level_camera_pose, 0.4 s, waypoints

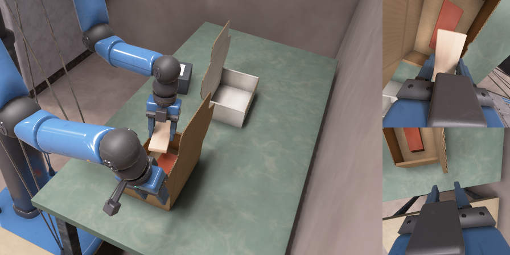R -20 698 524, 28 93 25, 91 -18 -38, 40. L -17 775 811, -1 100 -8, -99 0 14, 54. Base. Camera 888, 6 67 74, 100 -9 0
R495674381528593525591482462040 L496694453499600492401500514054 B500500500

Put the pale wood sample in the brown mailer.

R495674381528593525591483462040 L498703438496600493408499539044
